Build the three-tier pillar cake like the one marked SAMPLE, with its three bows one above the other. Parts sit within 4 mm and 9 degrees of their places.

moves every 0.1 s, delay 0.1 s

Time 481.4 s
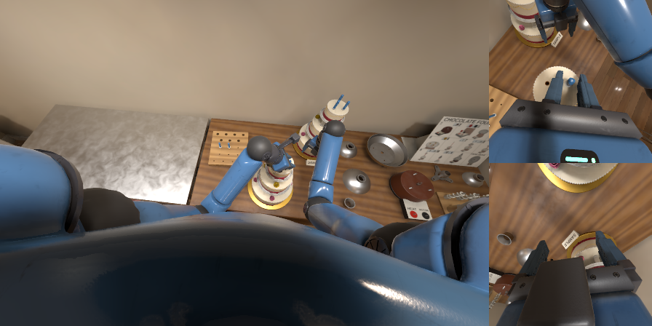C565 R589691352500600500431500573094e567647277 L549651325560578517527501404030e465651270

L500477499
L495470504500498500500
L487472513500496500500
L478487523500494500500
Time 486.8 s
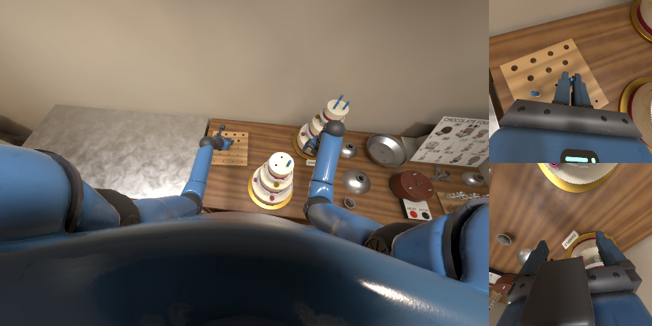C565 R589691352500600500431500573094e567647277 L485707388544573553577500436011e453650278

L522459476499509501500
L522459476499509501500
L522458475499509500500
L522458475499509500500
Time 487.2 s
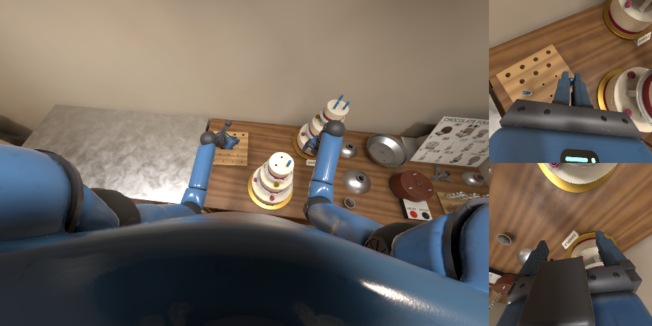C565 R589691352500600500431500573094e567647277 L494689377548574546568501427011e453652271

L522458475499510500500
L522457475499510500500
L523458475499510500500
L523458475499509500500
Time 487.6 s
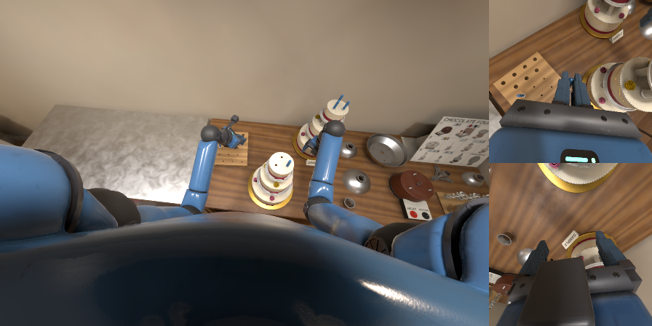C565 R589691352500600500431500573094e567647277 L503671366553575538558500418011e454652270

L522458476499509499500
L522457476499510499500
L523457475500510499500
L525460472500510499500
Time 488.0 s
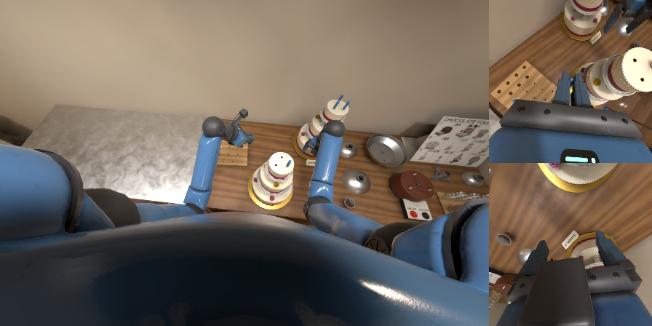C565 R589691352500600500431500573094e567647277 L513652355558575531547500412011e456651273

L527465470500511498500
L530473466500513498500
L533481462500514498500
L535490460501514497500
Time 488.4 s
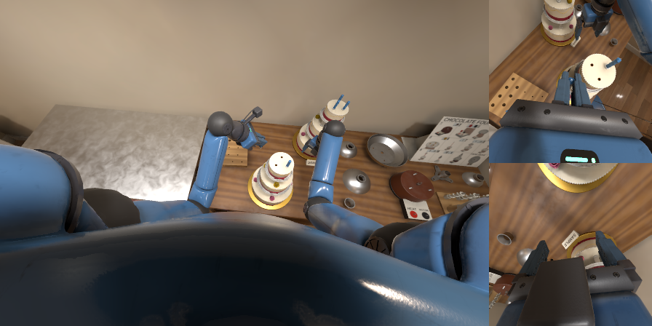C565 R589691352500600500431500573094e567647277 L526640340564574520530499405011e460650276

L534497461501514496500
L525506469501511497500
L516511480500507498500
L507508491
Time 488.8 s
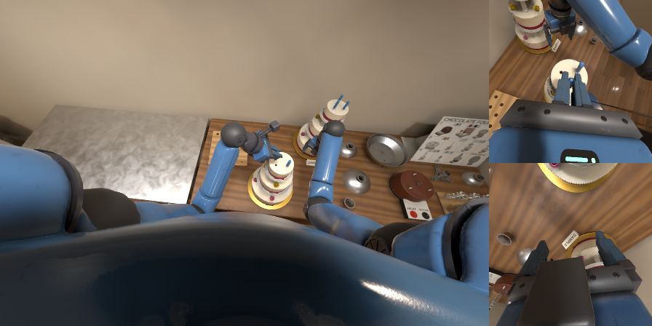C565 R589691352500600500431500573094e567647277 L536641328569571511516500401011e461651272

L502503498500501499500
hold
hold
hold
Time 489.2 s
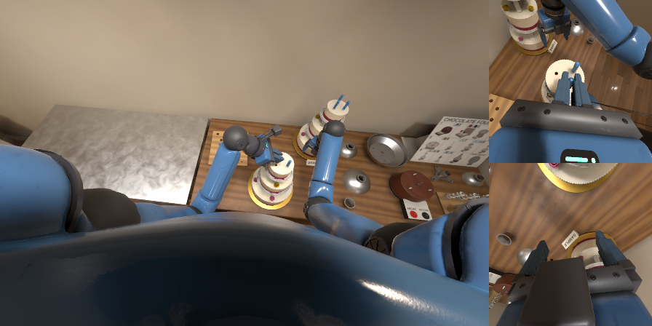C565 R589691352500600500431500573094e567647277 L538643327570570510514500401011e460651270

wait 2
L500503500
L500507500
L500510500
L500511499
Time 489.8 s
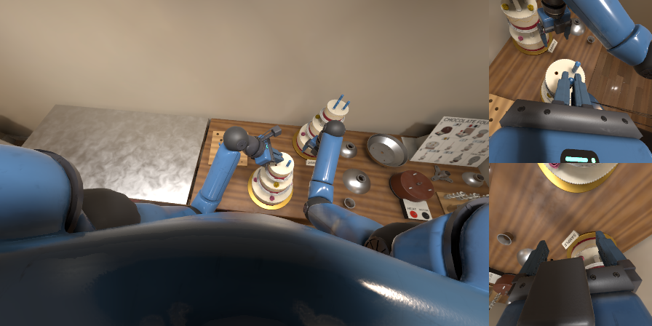C565 R589691352500600500431500573094e567647277 L538645327570570510514500401011e459652269

L500507499
hold
hold
L500501500500500501500
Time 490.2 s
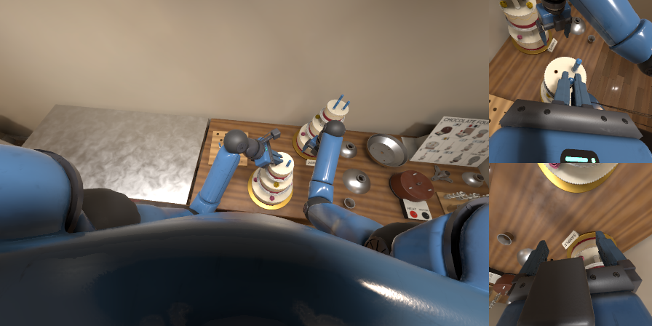C565 R589691352500600500431500573094e567647277 L538647327571570510514500401011e458652268

hold
L500501500
L500502500
L500506500
L500510500
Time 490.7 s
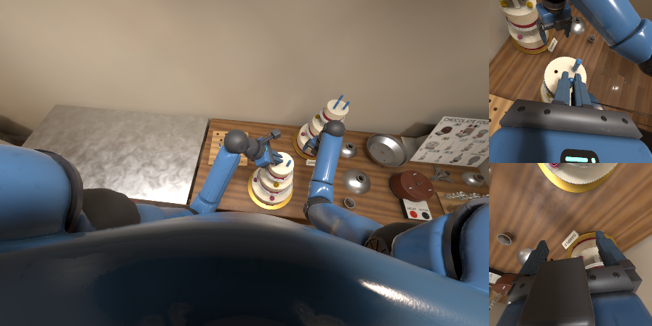C565 R589691352500600500431500573094e567647277 L538647327570570510514500401011e458652267

L500511500
L500509500
hold
L500503500
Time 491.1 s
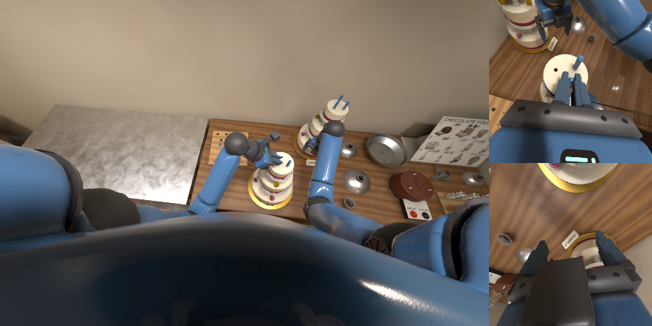C565 R589691352500600500431500573094e567647277 L538651327570570510514500401011e457652266

hold
hold
L500502500500500500519
hold
hold
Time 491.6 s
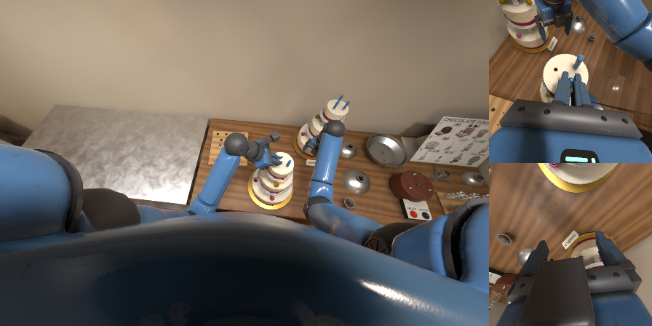C565 R590691352500600500431500573094e567647277 L538651327571570510514500401011e457652266

hold
hold
L500499500
L500497500
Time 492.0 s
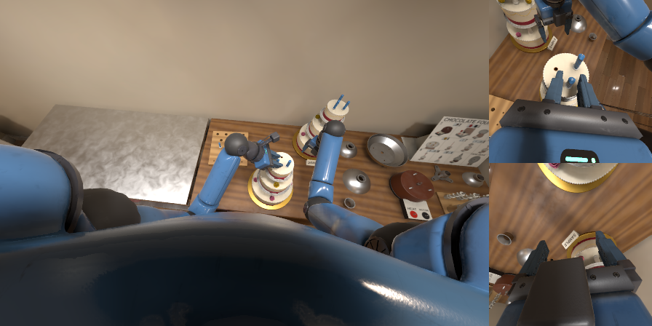C565 R589691352500600500431500573094e567647277 L538651327570571510514500401030e457652265

L500486500
L500473500
L497462503500499501500
L492460507500497501500
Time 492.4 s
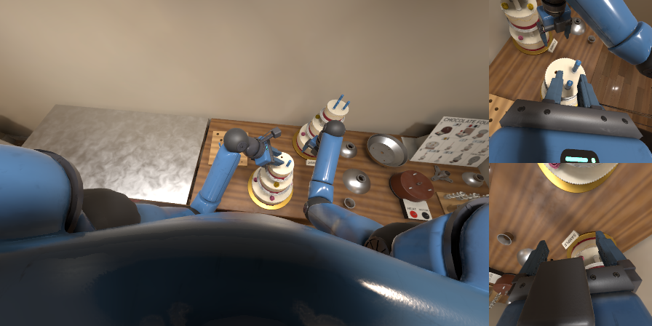C565 R590690352500600500431500573094e567647277 L537641327570571511515500401030e461651271

L481482518499493502500
L471508528499490503500
L468525530500488502500
L469532529500488502500
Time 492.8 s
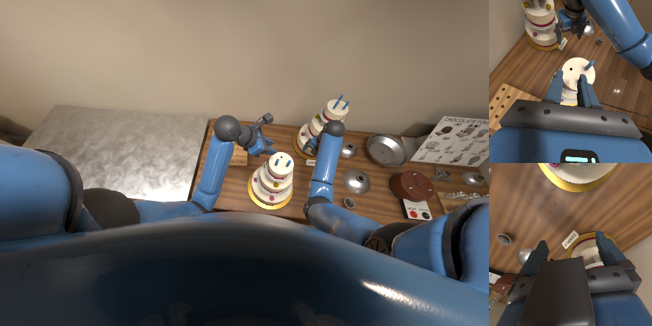C565 R589691352500600500431500573094e567647277 L526641337566573519528500404030e459651273

L470536527500489502500
L472536527501489501500
L473536527501489501500
L472536527501489501500
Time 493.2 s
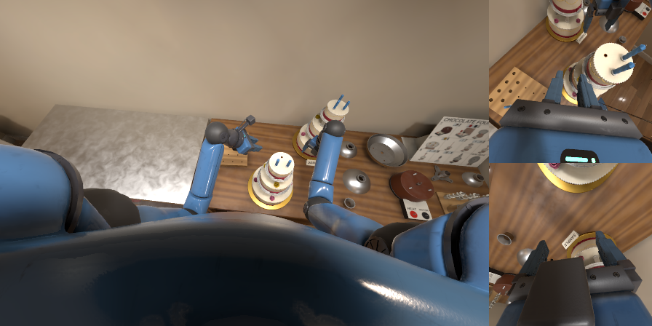C565 R589690352500600500431500573094e567647277 L514656349560574530543501410030e454652267

L471535527502488500500
L471535527502488500500
L471535527501489500500
L472535527501489500500
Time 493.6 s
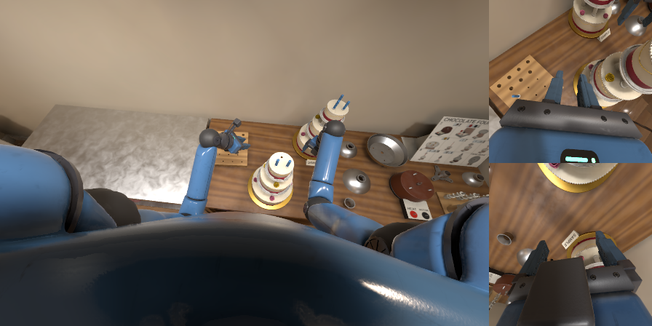C565 R590690352500600500431500573094e567647277 L501672361555573541558502419030e452653263

L472535527502489499500
L472535527503489499500
L471535527502489499500
L471535527502489498500
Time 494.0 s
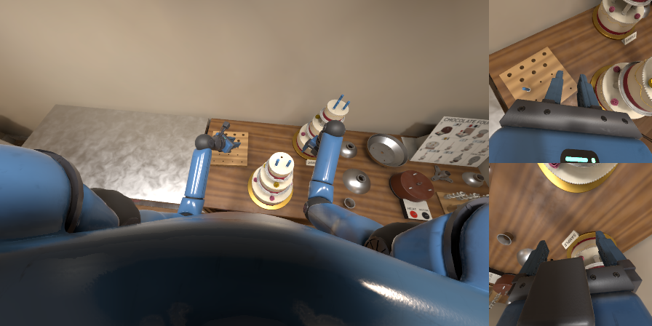C565 R589691352500600500431500573094e567647277 L488687373548571551570503429030e451652264

L472535527503489498500
L472534527503489498500
L472534527503489497500
L472534528503489497500
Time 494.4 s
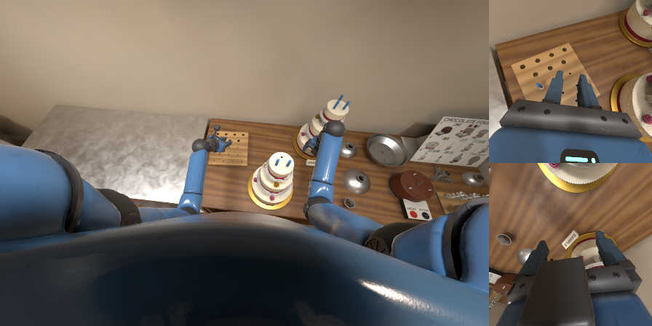C565 R589691352500600500431500573094e567647277 L476703385542567561581502441030e451652270

L472534527503489497500
L473532526503490497500
L478526522503492497500
L484519516503494498500
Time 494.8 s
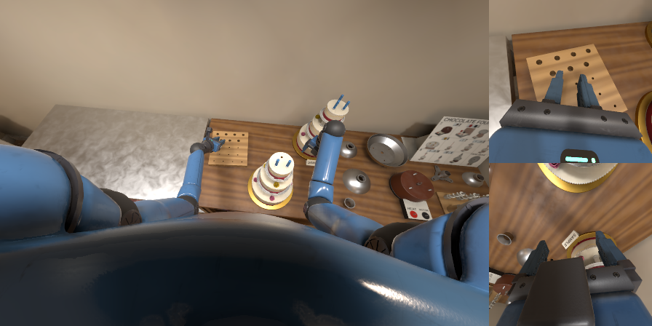C565 R589691352500600500431500573094e567647277 L465717396536562569589500454030e449649281

L492510508
L497502502
L500499500
hold
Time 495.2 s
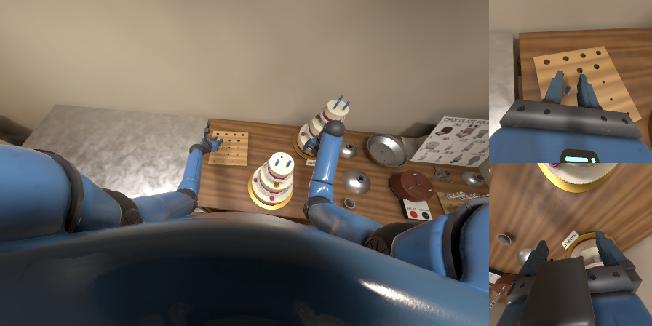C565 R589691352500600500431500573094e567647277 L462719398535561571590500456030e448648284

hold
hold
hold
L500512499
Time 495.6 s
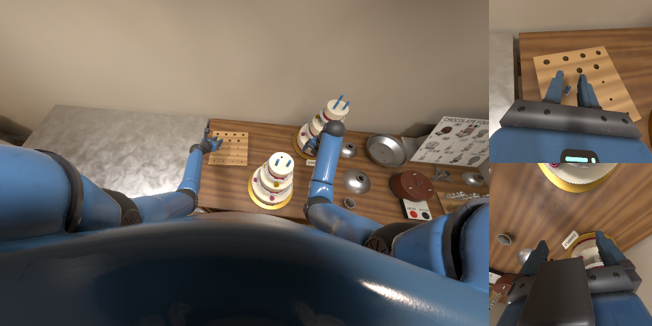C565 R589691352500600500431500573094e567647277 L462719398535561571590500456030e448648284

L500523498499500500500
L500525498
L500520500500499500478
L500512500
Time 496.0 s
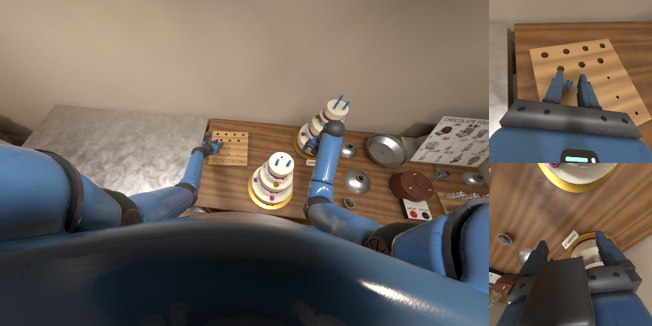C565 R589691352500600500431500573094e567647277 L462728397535562571590500456030e448647290

L500505500500500500500
hold
hold
hold
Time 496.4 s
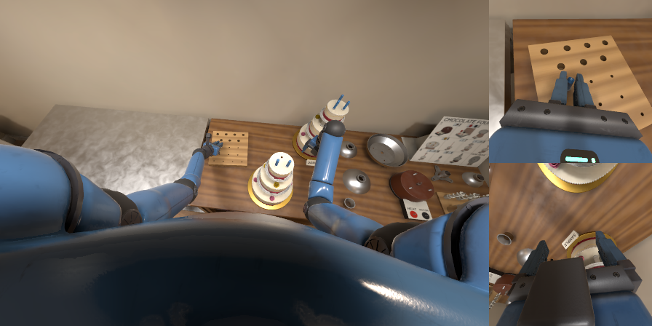C565 R589691352500600500431500573094e567647277 L462730397535562571590500456011e448645293

hold
hold
L500500500500500500496
L500500499500500500504
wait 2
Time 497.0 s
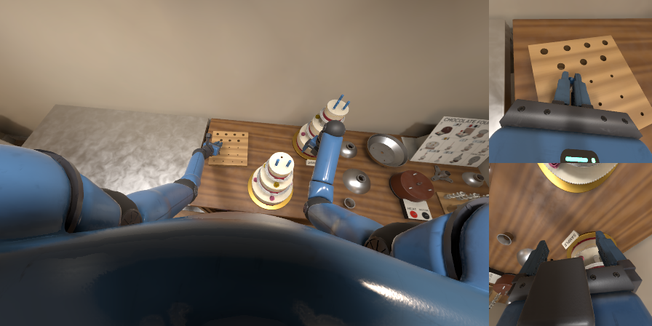C565 R589691352500600500431500573094e567647277 L462731397534562571590500456010e448645293

L501486500
L503473499499501500500
L511464492498505502500
L521459484497509504500
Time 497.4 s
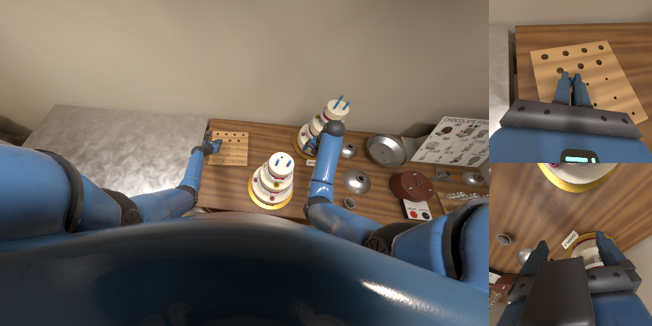C565 R590691352500600500431500573094e567647277 L464723397535563569589500455010e448647287

L526458479496512505500
L529458478496513504500
L530459478496514504500
L530459479496515504500
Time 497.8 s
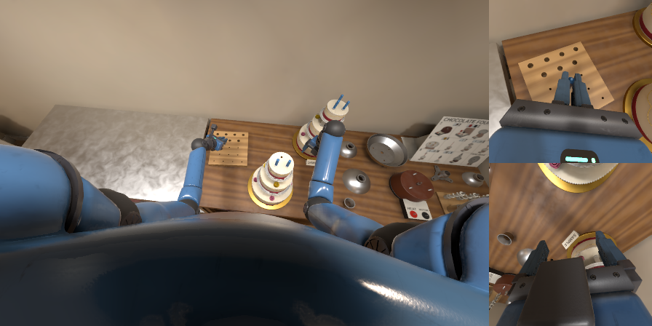C565 R589691352500600500431500573094e567647277 L476702387542570558578504438010e451651274

L530459478496515503500
L530458478496515502500
L531458478496516502500
L531458478497516501500
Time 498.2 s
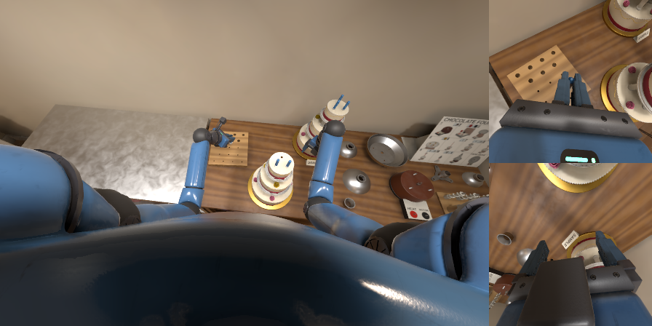C565 R589691352500600500431500573094e567647277 L487686378549575545565503424010e452651272

L531458478497516500500
L531457478497516500500
L531457478498516499500
L531457478498517499500
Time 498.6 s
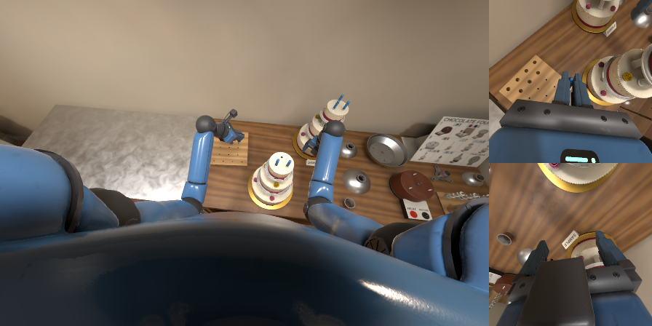C565 R589691352500600500431500573094e567647277 L502666368557577529544500410010e455650278

L531457477498517498500
L532457477499517497500
L534460475499518496500
L537465472499519496500
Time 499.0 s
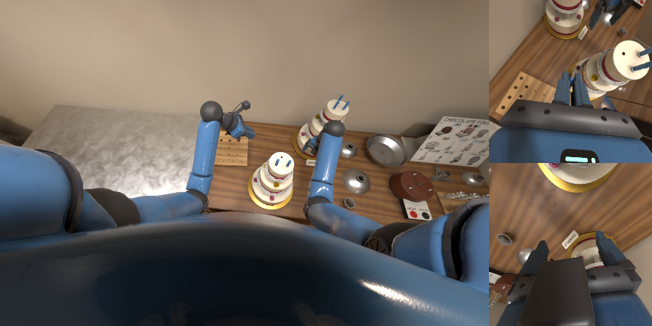C565 R589691352500600500431500573094e567647277 L513650359563576515525498403010e458648284

L541473469499520494500
L544481467499522492500
L545490466500522490500
L544497466501521490500
